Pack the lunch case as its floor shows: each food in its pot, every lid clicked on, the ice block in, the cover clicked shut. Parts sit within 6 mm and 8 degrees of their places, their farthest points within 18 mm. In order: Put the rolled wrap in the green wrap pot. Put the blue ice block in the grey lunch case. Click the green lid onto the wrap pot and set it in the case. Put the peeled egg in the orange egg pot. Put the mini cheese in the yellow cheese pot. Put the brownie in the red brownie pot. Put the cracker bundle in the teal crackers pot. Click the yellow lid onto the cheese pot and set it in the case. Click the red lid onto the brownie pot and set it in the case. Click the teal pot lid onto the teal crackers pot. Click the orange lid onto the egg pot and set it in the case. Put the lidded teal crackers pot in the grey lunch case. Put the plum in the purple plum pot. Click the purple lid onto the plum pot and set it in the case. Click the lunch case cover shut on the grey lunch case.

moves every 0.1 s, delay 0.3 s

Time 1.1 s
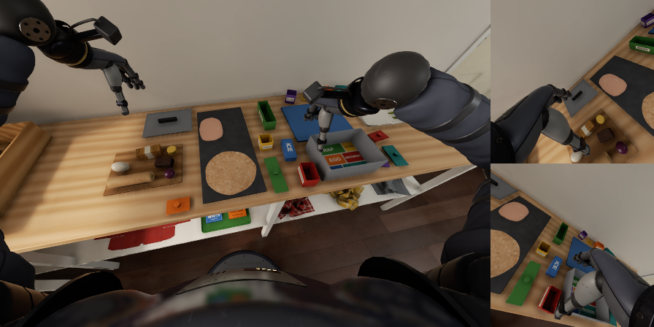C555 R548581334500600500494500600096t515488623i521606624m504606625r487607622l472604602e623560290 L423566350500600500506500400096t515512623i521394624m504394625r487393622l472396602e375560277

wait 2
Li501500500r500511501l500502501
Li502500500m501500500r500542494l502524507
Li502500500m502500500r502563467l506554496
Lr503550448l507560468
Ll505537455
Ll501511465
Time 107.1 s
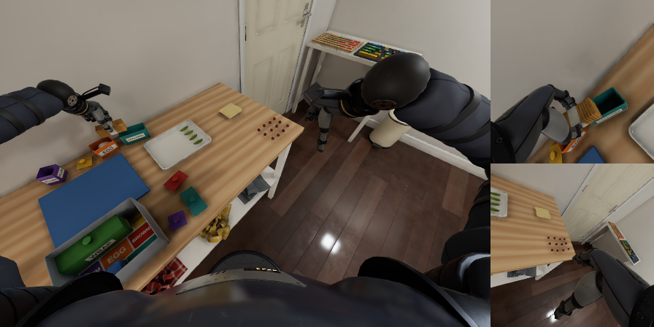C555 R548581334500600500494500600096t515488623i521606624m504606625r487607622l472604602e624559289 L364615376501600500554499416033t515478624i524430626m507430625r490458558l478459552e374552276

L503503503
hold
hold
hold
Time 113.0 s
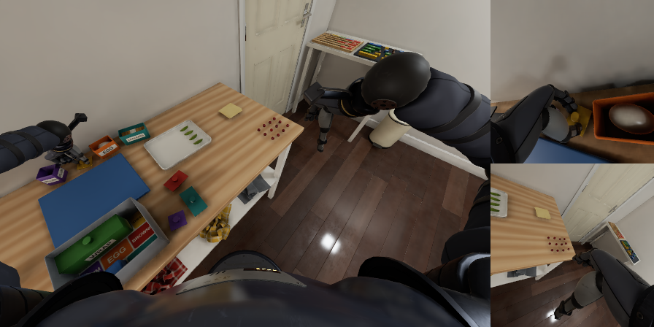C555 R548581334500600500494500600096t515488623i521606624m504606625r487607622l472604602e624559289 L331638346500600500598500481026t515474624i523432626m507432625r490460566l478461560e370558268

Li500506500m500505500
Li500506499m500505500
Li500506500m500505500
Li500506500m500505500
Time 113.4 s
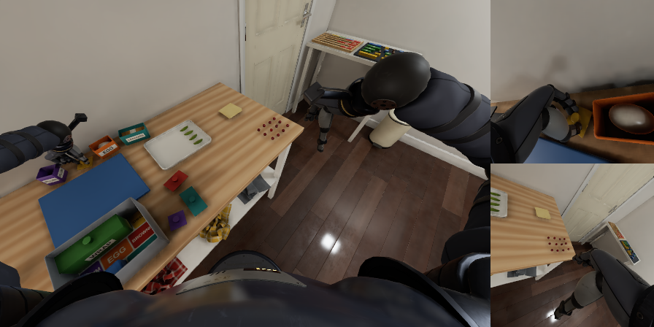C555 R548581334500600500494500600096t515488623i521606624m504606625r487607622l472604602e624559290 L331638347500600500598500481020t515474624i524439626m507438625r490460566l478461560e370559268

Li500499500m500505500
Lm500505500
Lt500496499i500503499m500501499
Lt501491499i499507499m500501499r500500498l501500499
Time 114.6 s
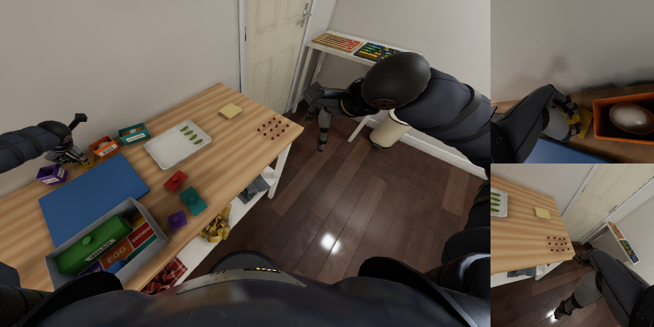C555 R548581334500600500494500600096t515488623i521606624m504606625r487607622l472604602e624559290 L331638346500600500598500481013t515474625i525446626m506447625r490460561l479461555e370559268

L500497500
L500489500r499499498l500499498
L500480500
L500470500
L500462500i498508497r500499499l500499499
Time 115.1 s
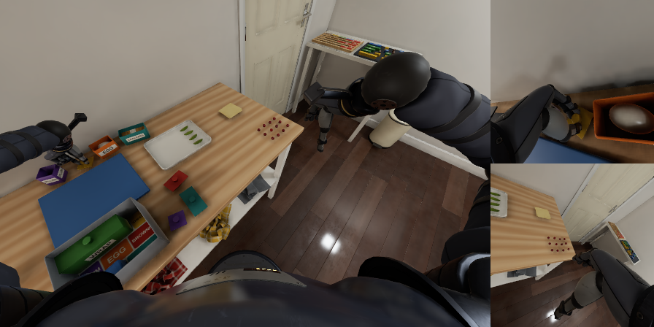C555 R548581334500600500494500600096t515488623i521606624m504606625r487607622l472604602e624559289 L331637346500600500598500481013t515474625i524446626m506446625r490459558l479460553e370558268

L500459500
L500461499e496486493
L500468500
L500477500
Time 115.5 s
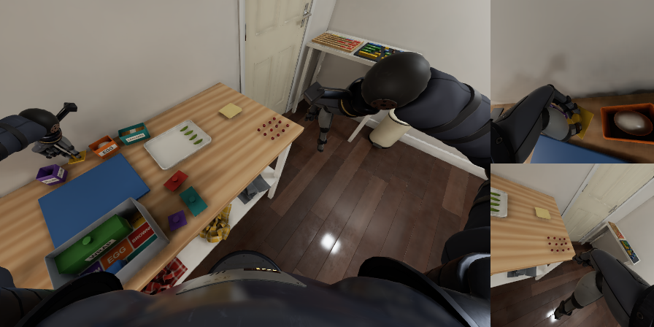C555 R548581334500600500494500600096t515488623i521606624m504606625r487607622l472604602e624559289 L331625347500600500598500481013t515474625i524446626m506446625r490459556l479459551e369554264

L500489500
L500497500
hold
hold
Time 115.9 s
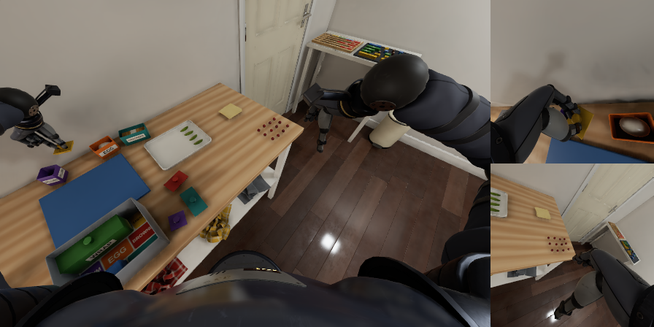C555 R548582334500600500494500600096t515488623i521606624m504606625r487607622l472604602e624560289 L331611346500600500598500481013t514474625i525446626m506446625r490458556l478458551e368551262

B499500501
B493500508
B483500522
L499499496m500502499r500499500 B471499540
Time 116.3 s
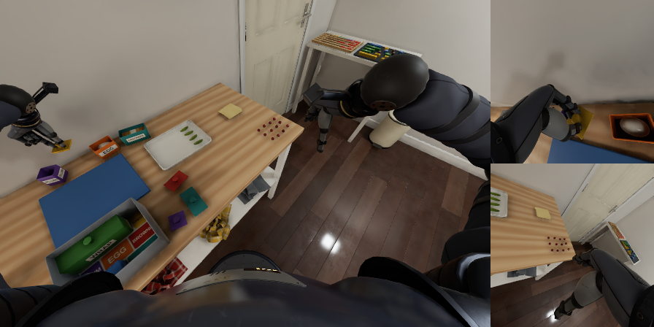C555 R548582334500600500494500600096t515488623i521606624m504606625r487607622l472604602e624560289 L331611346500600500598500481013t514474625i525446626m506446625r490458556l478458551e368550262

R498497495 L497498494 B460498555
R497497495 L496498493 B452497563
B448497567
B447496568
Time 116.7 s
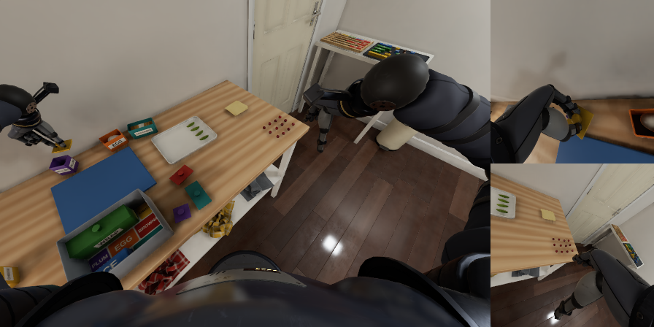C555 R548582334500600500494500600096t515488623i521606624m504606625r487607622l472604602e623559287 L331611346500600499598500481013t514474625i525446626m506446625r490458556l478458551e367550260

B449497566
B454497559
B461498549
L501501502 B471498536
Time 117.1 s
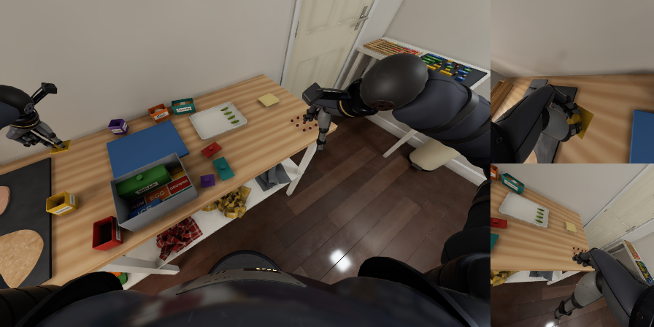C555 R548581334500600500494500600096t515488623i521606624m504606625r487607622l472604602e624560290 L330611346500600500598500481013t514474625i525446626m506446625r490457556l478458551e368550262

Lt503489497m500502499 B484499520
L503500505
R503503504 L503501506
hold
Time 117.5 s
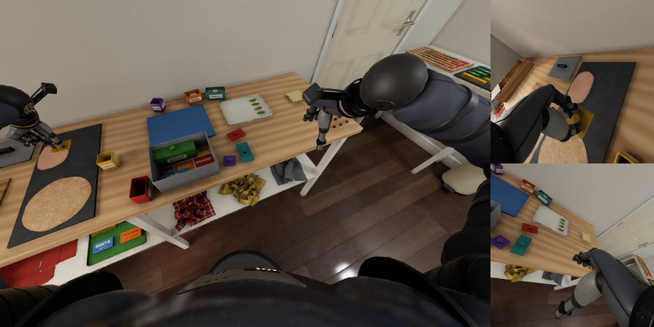C555 R548581335501600501494500600096t515488623i521606624m504606625r487607622l472604602e624560291 L331610346500600501598500481013t514474625i525446626m506446625r490457556l478458551e368550262

hold
hold
hold
hold
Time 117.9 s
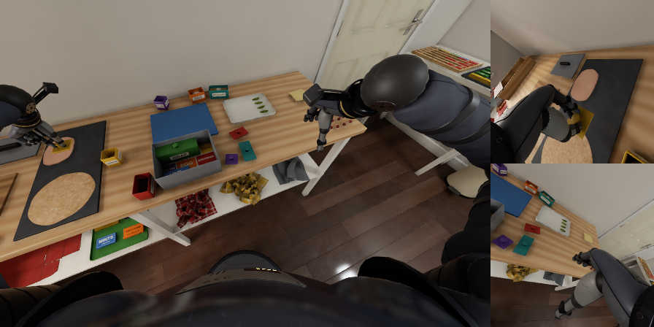C555 R548582334500600500494500600096t515488623i521606624m504606625r487607622l472604602e624560288 L331611346500600500598500481013t515474624i525446626m506446625r490457556l478458551e367550261

L501500502
hold
hold
L509501499
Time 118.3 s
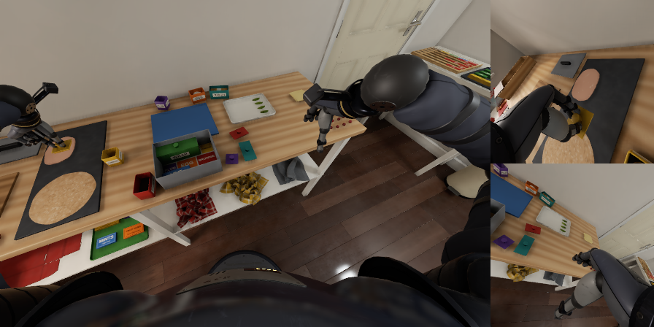C555 R548582334500600500494500600096t515488623i521606624m504606625r487607622l472604602e624560289 L331611346500600500598500481013t515474624i525446626m506446625r490457556l478458551e368550262

L520504501500501500500
L533506502500503500500
L543508502500503500500
L548509501500503500500
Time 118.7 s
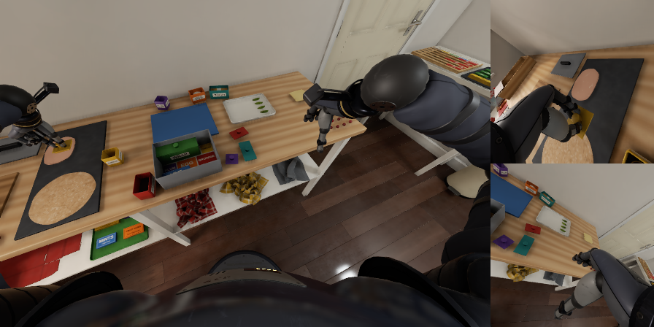C555 R548582334500600500494500600096t515488623i521606624m504606625r487607622l472604602e624560289 L333611346500600500598500481013t515474624i525446626m506446625r490457556l478458551e368550262

L546509501500503500500
L536510501e502500507
L525510501500501500500e503500507
L513506501e501499504
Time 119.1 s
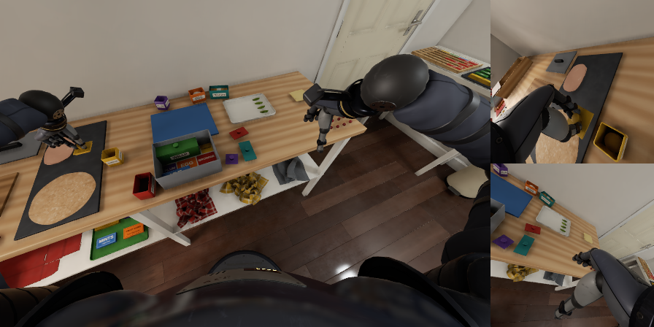C555 R548582334500600500494500600096t515488623i521606624m504606625r487607622l472604602e624560289 L350614347500600500597500477013t515474624i525446626m506446625r490457556l478458551e367552261

L505503500499501499500
hold
hold
hold
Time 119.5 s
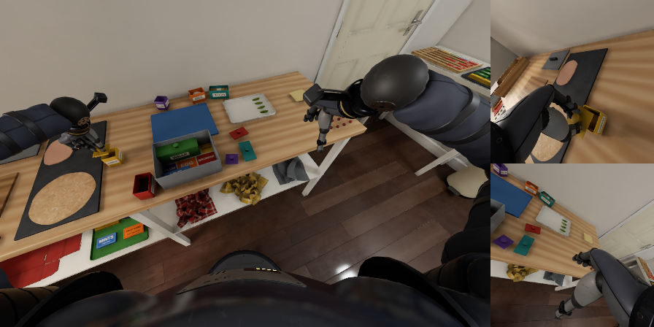C555 R548582334500600500494500600096t515488623i521606624m504606625r487607622l472604602e624560289 L362618348499600501597501475013t515474624i525446626m506446625r490457556l478458551e368552264

L498507505505497502500
L496514508510495503500
L497516505509497503500
L499513500507499503500
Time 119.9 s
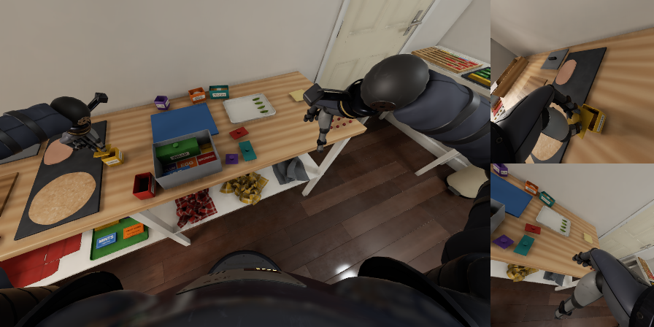C555 R548582334500600500494500600096t515488623i521606624m504606625r487607622l472604602e624560289 L362618348500600501597500475013t515474624i525446626m506446625r490457556l478458551e368551264

L501508497
L501503496
L501501499496500498500
L500502502492500496500
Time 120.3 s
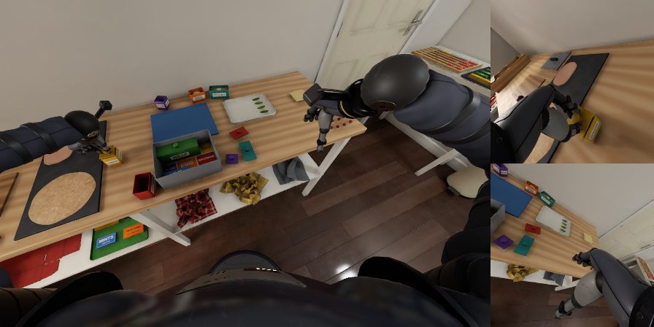C555 R548582334500600500494500600096t515488623i521606624m504606625r487607622l472604602e624560289 L361625350495599513598508480013t515474624i525446626m506446625r490457556l478458551e369554264

L499503504491500496500
L498503504493500498500
L499502502496500499500
hold
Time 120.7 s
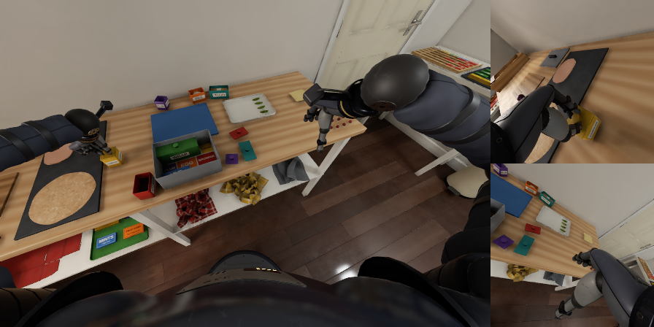C555 R548582334500600500494500600096t515488623i521606624m504606625r487607622l472604602e624560289 L361626350499600506598503479013t515474624i525446626m506446625r490457556l478458551e369554266

L500502500
hold
hold
L500504500
L500507500
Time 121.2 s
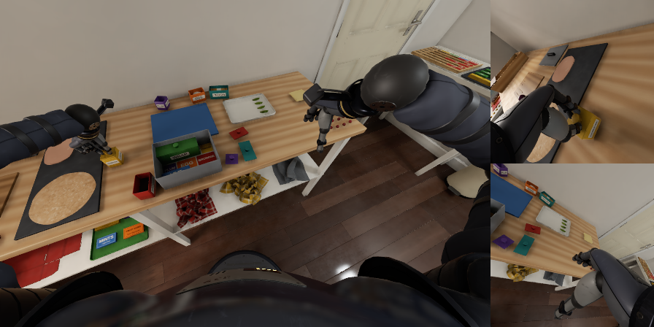C555 R548582334500600500494500600096t515488623i521606624m504606625r487607622l472604602e624560289 L361626351500600501598500479013t515474624i525446626m506446625r490457556l478458551e370554269

L500509500
L500511500
L500513500
L500514500
L500515500t501488498i498506498m500503498
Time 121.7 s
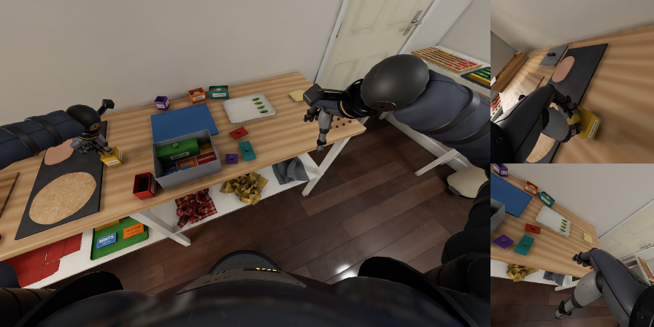C555 R548582334500600500494500600096t515488623i521606624m504606625r487607622l472604602e623560290 L360626351500600501598500479013t515474624i524446626m506446625r490457556l478458551e370555270

hold
hold
hold
L499512499
L499508499
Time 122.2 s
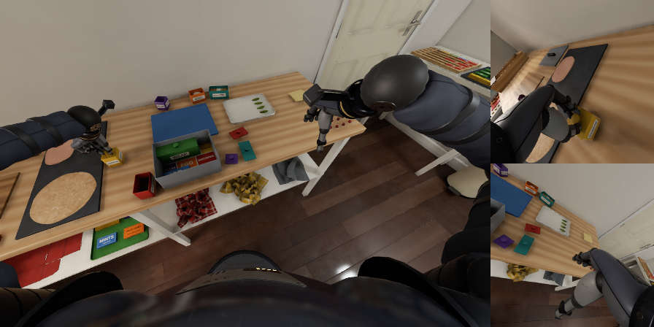C555 R548582334500600500494500600096t515488623i521606624m504606625r487607622l472604602e623560290 L360627352500600502598501480013t514474624i524446626m506446625r490457556l478458551e370555270

L499500499
L501488499
L506470501
L515456502e499485500
L526457503e503483504
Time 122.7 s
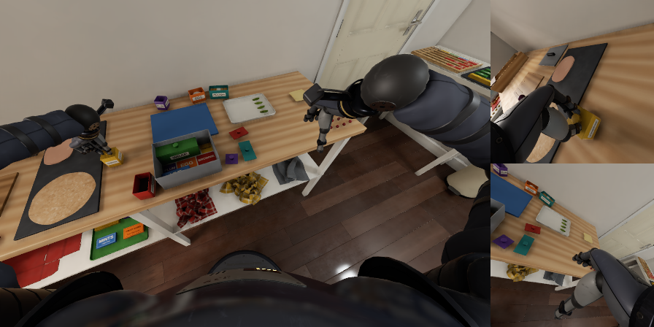C555 R548582334500600500494500600096t515488623i521606624m504606625r487607622l472604602e624560289 L361626350500600501598500479013t514474625i524446626m506446625r490457556l478458551e370555268

L536465506
L542475508500500500500
L545481509
L547487508500500500500
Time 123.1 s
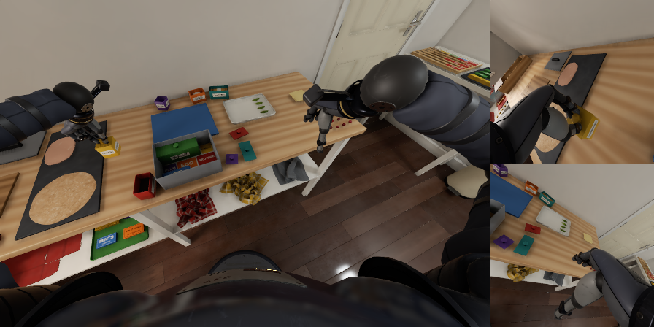C555 R548582334500600500494500600096t515488623i521606624m504606625r487607622l472604602e624560289 L369609352500600501598500479013t514474625i524446626m506446625r490457556l478458551e370549269

L549490508e517493525
L550493509
L550495509
L550498509500500500500
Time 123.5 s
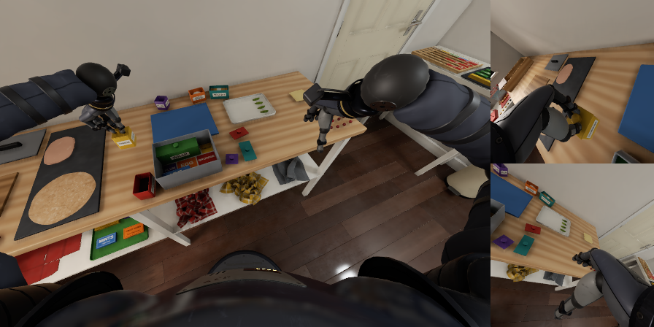C555 R548581334500600500494500600096t515488623i521606624m504606625r487607622l472604602e624560289 L389601356500600501598500479013t514474625i524446626m506446625r490457556l478458551e375547277

L549498509
L549498508e530494527
L550498508e533486526
L551497509e537479524
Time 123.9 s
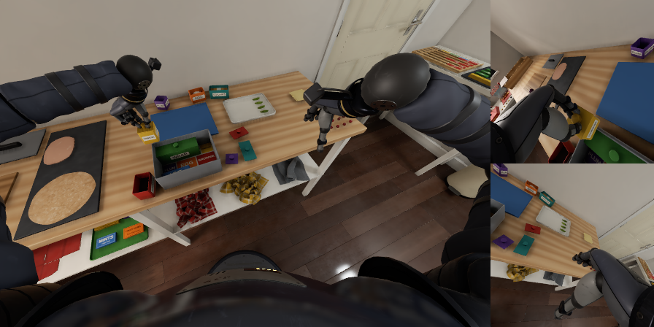C555 R548581334500600500494500600096t515488623i521606624m504606625r487607622l472604602e624559289 L412599360499600502598501479013t514474625i524446626m506446625r490457556l478458551e385545290

L550498509e540479522
L549500508501500500500e541486520
L547502508e539496518
L536507506e531504514
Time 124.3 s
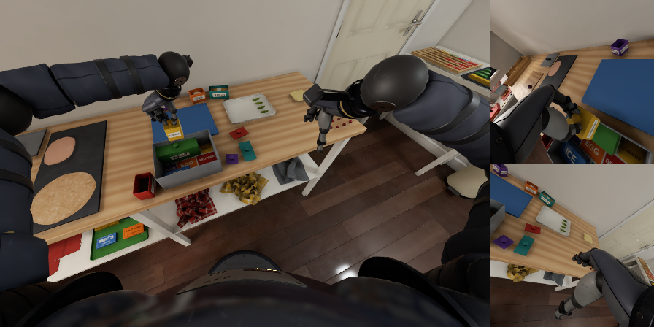C555 R548582334500600500494500600096t515488623i521606624m504606625r487607622l472604602e624559289 L434598365499600501598501479013t514474625i524446626m506446625r490457556l478458551e400540302

L523511504
L510509502
L503504501
hold
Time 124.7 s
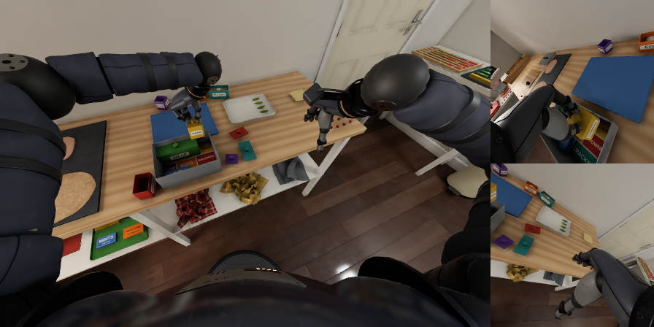C555 R548582334500600500494500600096t515488623i521606624m504606625r487607622l472604602e623560289 L452601368499600502598501479013t514474625i524446626m506446625r490457556l478458551e416537310

hold
hold
L500505499501497499500
L499510500502494497500
L500513501502495498500
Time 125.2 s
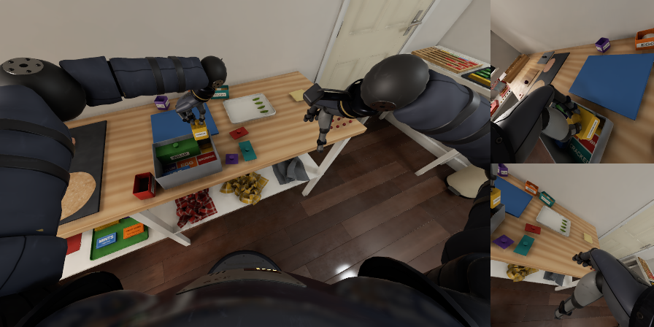C555 R548582334500600500494500600096t515488623i521606624m504606625r487607622l472604602e624560289 L454602369500600502598501479013t514474625i524446626m506446625r490457556l478458551e419539311

L502513502
L503513502
L502511502
L501509501
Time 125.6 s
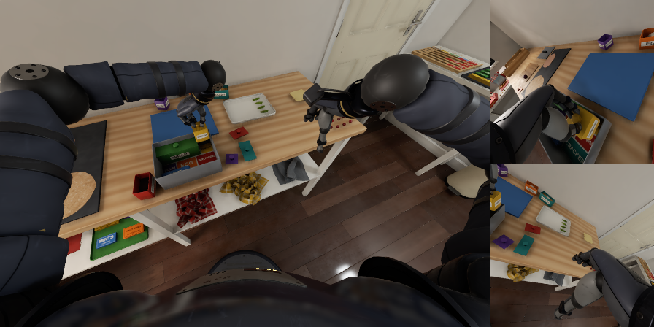C555 R548582334500600500494500600096t515488623i521606624m504606625r487607622l472604602e624560289 L454606369502600505599499485013t514474625i524446626m506446625r490457556l478458551e419542311

L500508500
hold
L500501500
hold
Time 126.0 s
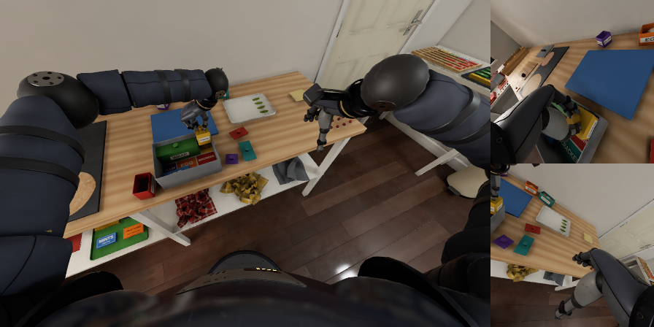C555 R548582334500600500494500600096t515488623i521606624m504606625r487607622l472604602e624560289 L455611370502600505599499485013t514474625i524446626m506446625r490457556l478458551e420545312

Lt503489498
L500500499
L500505499
L500512500
L500519502e503508501
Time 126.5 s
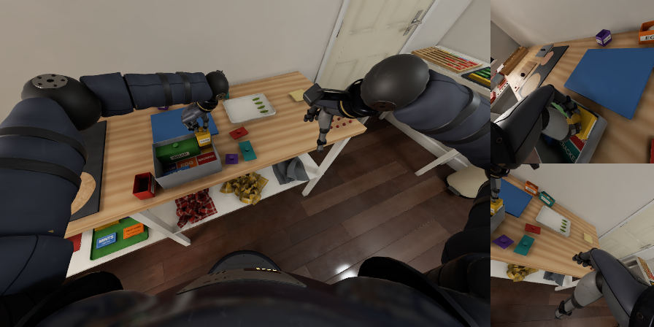C555 R548582334500600500494500600096t515488623i521606624m504606625r487607622l472604602e624560289 L455613370502600505599499485013t514474625i524446626m506446625r490457556l478458551e421546312

L499522502e503510501
L499518502e503509501
L500514501e502507501
L500509500
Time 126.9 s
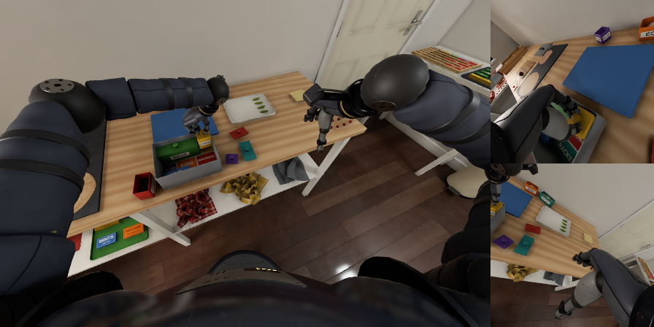C555 R548582334500600500494500600096t515488623i521606624m504606625r487607622l472604602e624560289 L455618370502600505599499485013t514474625i524446626m506446625r490457556l478458551e421548313

L500506500
L500503500
hold
hold
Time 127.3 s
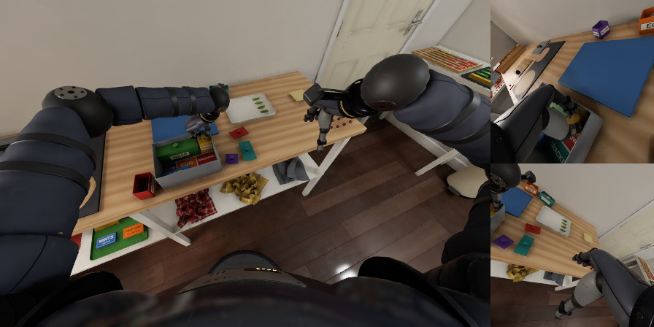C555 R548581334500600500494500600096t515488623i521606624m504606625r487607622l472604602e624560289 L454624370502600505599499485013t514474625i524446626m506446625r490457556l478458551e422551313

hold
L500500500t501495499i499504499m500502500
Lt500499500i500499500m500501500
L500499500t500502500i500498500m500499500
Lt500503500i500497500m500497500
L500496500t500504500i500497500m500496500
L500492500t501505499i499489499m500488499r500501502l500501501
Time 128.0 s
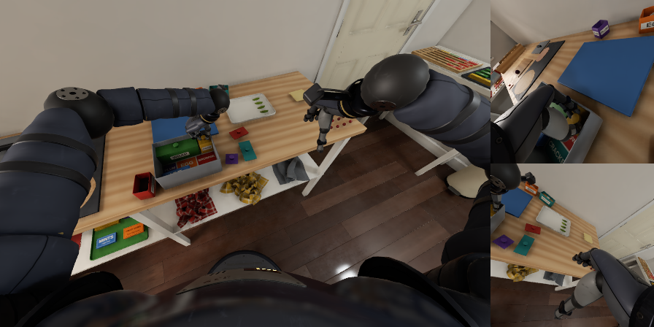C555 R548581334500600500494500600096t515488623i521606624m504606625r487607622l472604602e624560289 L454625370502600505599499485014t514474625i524445626m506446625r490457556l478458551e422552313

L500485500t501502500i499489499m500490500r500501504l500502505
L500480500t501497499i500492499l500501504
L500486500t500494500r500501506
Ll501501504
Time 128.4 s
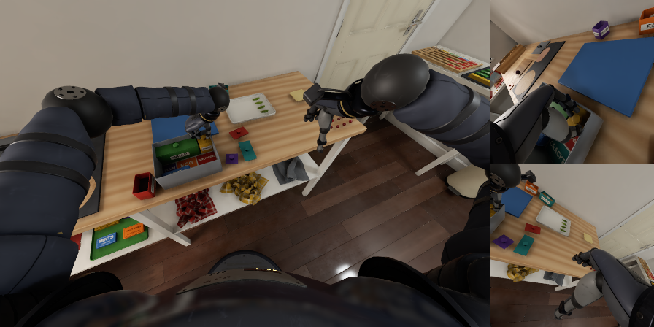C555 R548581334500600500494500600096t515488623i521606624m504606625r487607622l472604602e624560289 L454623370502600505599499485024t514479625i524440626m506440625r490458557l478459551e422551313

L500500500i500501500r500501505l501501504
Lt500499500r500500502l501501504
L500499500500501500500t500502500i500499500m500498500r500500502
L502496501500504500500t500502500i500498500
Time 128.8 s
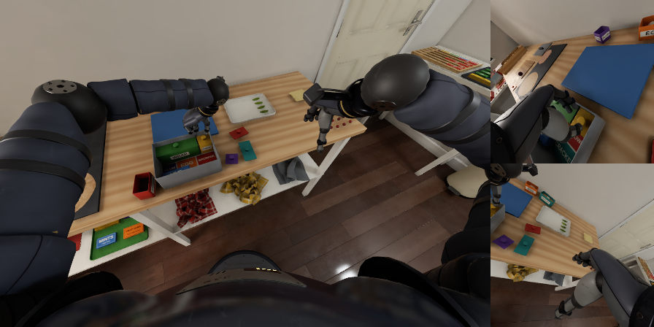C555 R548581334500600500494500600096t515488623i521606624m504606625r487607622l472604602e624560289 L454618370502600505599499485027t515475624i524432625m506433625r490459563l478460556e421548313

L504493502500507500500
L510492506500512500500
L516494510499516500500e508492502
L520497512499517500500
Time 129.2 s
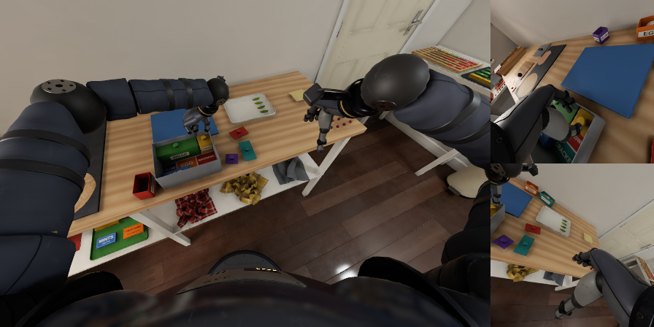C555 R548581334500600500494500600096t515488623i521606624m504606625r487607622l472604602e624560289 L455617371502600505598499483029t515475624i524432625m507431625r490459566l479461560e421548313

L521499513500518501500
L520501512500518501500
L520502512500518500500
L519503512500518500500
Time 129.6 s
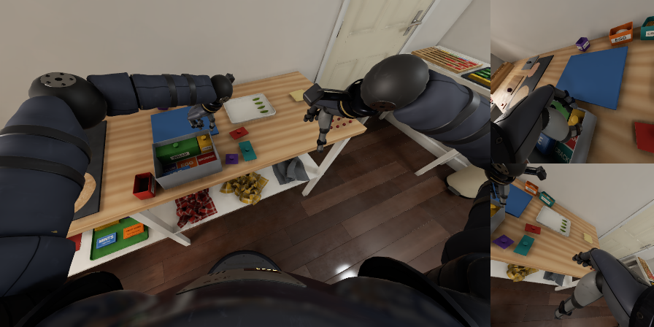C555 R548582334500600500494500600096t515488623i521606624m504606625r487607622l472604602e624560289 L461615375502600503592499462030t515476624i524431625m507431625r490459566l479461560e424545313

L520503512500517500500
L520504512500517500500
L520505512500518500500e509502502
L520506512500518500500e510502502
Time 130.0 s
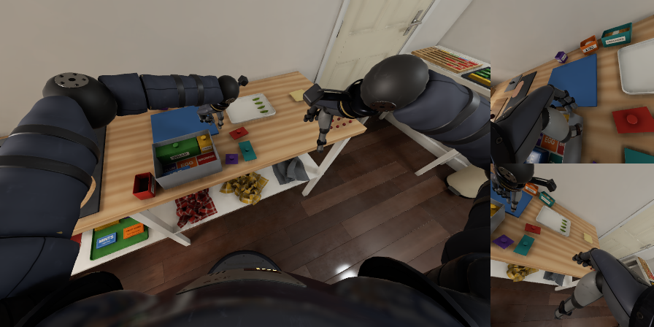C555 R548582334500600500494500600096t515488623i521606624m504606625r487607622l472604602e624560289 L470616380502600502578500438030t515476624i524431625m507431625r490459566l479461560e428546314

L519506512500518501500
L518508511500518501500
L517509511501517500500
L517512510500517500500
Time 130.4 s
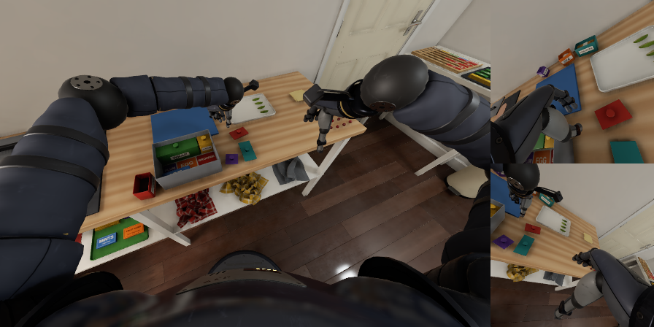C555 R548582334500600500494500600096t515488623i521606624m504606625r487607622l472604602e624560289 L479618386502600501558499419030t515476624i524431625m507431625r490459566l479461560e432548315

L515515509500518500500
L512517508501518500500
L509519506501517500500
L506516503500514500500e501509500
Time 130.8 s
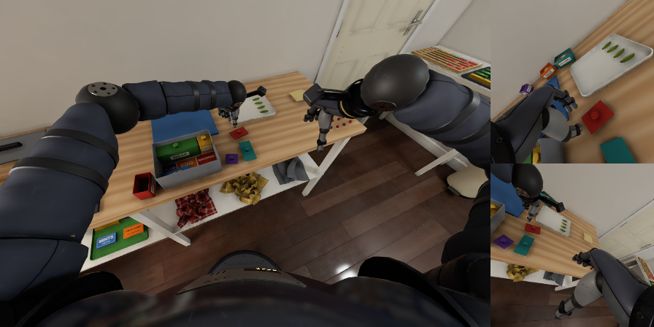C555 R548582334500600500494500600096t515488623i521606624m504606625r487607622l472604602e624560289 L487622391501600500534499406030t515476624i524431625m507431625r490459566l479461560e436551316

L503512501500510500500e500505500
L501507500
L499503500500502500500
hold
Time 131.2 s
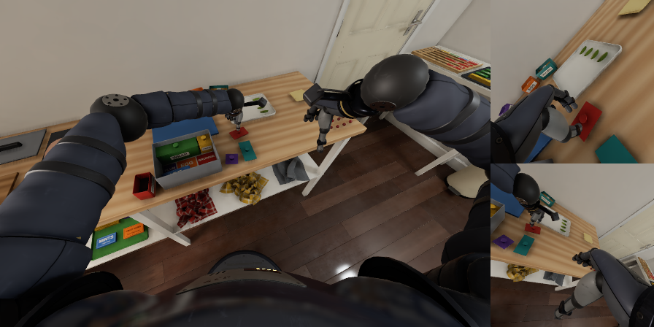C555 R548582334500600500494500600096t515488623i521606624m504606625r487607622l472604602e624560289 L491630394500600500509500400030t515476624i524431625m507431625r490459566l479461560e437557316

hold
hold
L500506500
L500511500
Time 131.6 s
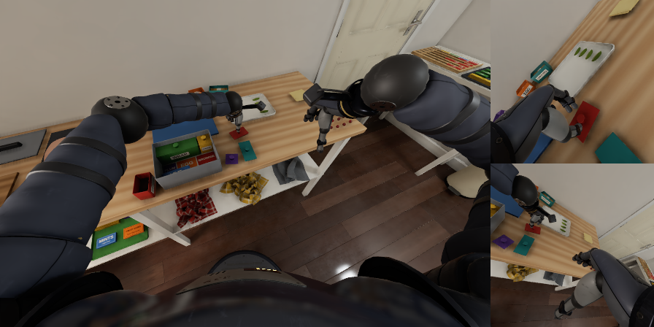C555 R548582334500600500494500600096t515488623i521606624m504606625r487607622l472604602e624560289 L491632394500600500504500400030t515476624i524431625m507431625r490459566l479461560e437558316

L500513499
L500511500501499500500
L500509500
L500506500
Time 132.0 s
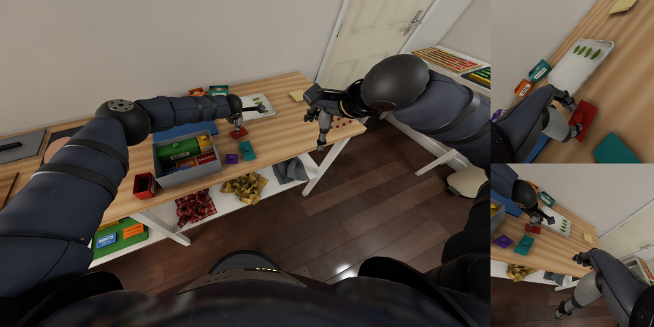C555 R548582334500600500494500600096t515488623i521606624m504606625r487607622l472604602e624560289 L491635394500600500504500400030t515476624i524431625m507431625r490459566l479461560e437559316

hold
hold
Lt500495500i500504500m500504500
L500502500t500494500m500505500
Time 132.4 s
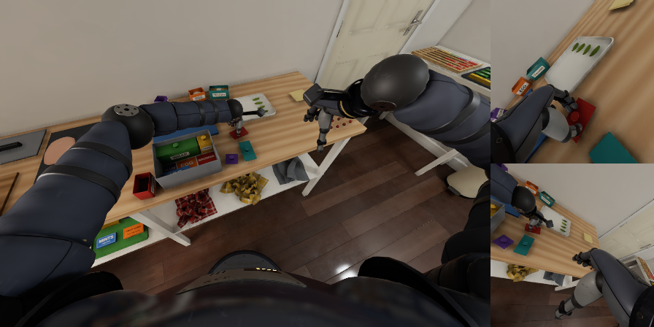C555 R548582334500600500494500600096t515488623i521606624m504606625r487607622l472604602e624560289 L491638394500600501505500400030t515476624i524431625m507431625r490459566l479461560e438562315

Li500505500m500505500
Lt500494500i500505500m500505500
Lt501494500i500505500m500505500
Li499500500m500501500
Lt500493500i500499500m500499500
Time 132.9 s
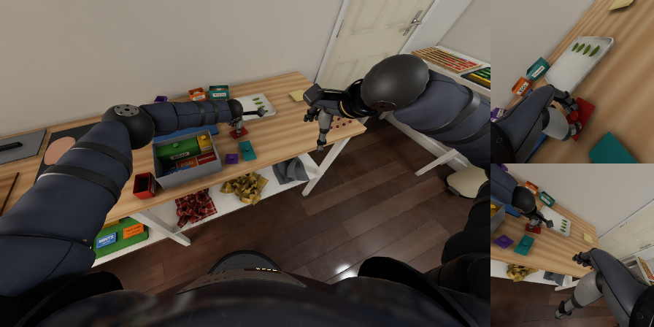C555 R548582334500600500494500600096t515488623i521606624m504606625r487607622l472604602e624560289 L491638394500600500505500400023t514473625i524435625m506435625r490459566l479461560e438562316

Lt500493500
Lt500498499i500502499m500502499
L499503500t501496498i499505499m500506498r500500499l500499499
Lt501492497i499507498m499508497r500500497l500500497
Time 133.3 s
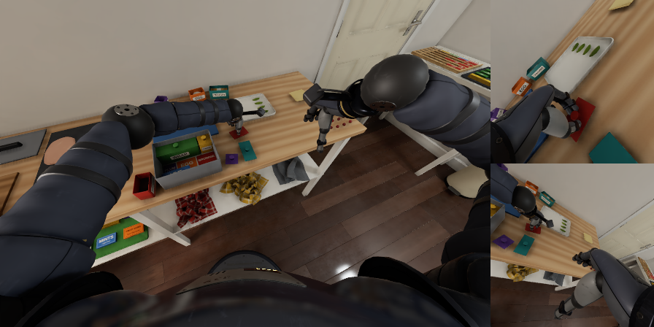C555 R548582334500600500494500600096t515488623i521606624m504606625r487607622l472604602e624560289 L491638394500600500505500400017t515468625i524436626m507437626r490459566l479461560e438562315

Lt501491497m499506498l501500497
Lr500500497l501500497
L499499500r500500497l501499497
L499495500r500500497
